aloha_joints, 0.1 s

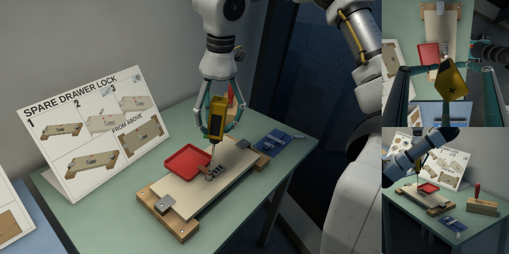R joints 139 29 -109 108 -55 83 101, 411 -17 246, 0 1 -100, -87 50 1, 42, tips 0 -25 198, 29 18 199, -19 13 199. Torso joints 250. Base. Camera 83 406 625, 56 -59 -58, -71 -71 3
[2.422, 0.512, -1.894, 1.888, -0.960, 1.453, 1.759, 0.24, 0.000, -0.025, 0.198, 0.029, 0.018, 0.199, -0.019, 0.013, 0.199, 0.250, 0.000, 0.000, 0.000]

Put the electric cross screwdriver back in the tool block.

[2.432, 0.550, -1.888, 1.841, -0.953, 1.513, 1.694, 0.24, 0.001, 0.010, 0.186, -0.030, -0.014, 0.164, 0.036, -0.010, 0.168, 0.250, 0.000, 0.000, 0.000]
